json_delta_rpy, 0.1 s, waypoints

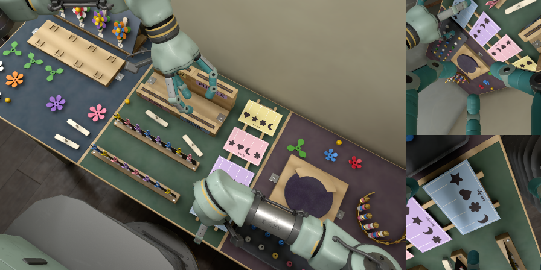R 344 -126 58, 0 -1 -100, -54 84 -1, 135, tips 0 -76 146, 66 38 147, -65 38 147. L 501 23 275, -20 -54 -82, 28 77 -58, 46, tips 0 32 146, 27 -16 146, -27 -15 146. Base. Camera 224 -139 897, 32 16 -93, 51 -86 3

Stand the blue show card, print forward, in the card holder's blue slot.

{"right": {"position": {"x": -0.6, "y": 0.2, "z": -24.1}, "rotation": {"roll": 0.1, "pitch": 0.3, "yaw": -0.4}, "thumb": {"thumb_x": 0.0, "thumb_y": -0.2, "thumb_z": 0.3}, "index": {"index_x": 0.3, "index_y": 0.3, "index_z": -0.1}, "middle": {"middle_x": -0.6, "middle_y": 0.4, "middle_z": -0.3}}, "left": {"position": {"x": 0.5, "y": 0.5, "z": -0.4}, "rotation": {"roll": 0.0, "pitch": 0.0, "yaw": -0.2}, "thumb": {"thumb_x": 0.0, "thumb_y": 0.2, "thumb_z": -0.2}, "index": {"index_x": 0.3, "index_y": -0.2, "index_z": 0.1}, "middle": {"middle_x": -0.3, "middle_y": -0.2, "middle_z": 0.1}}, "base": {"forward": 0.7, "left": -0.4, "turn_left": 0.0}}
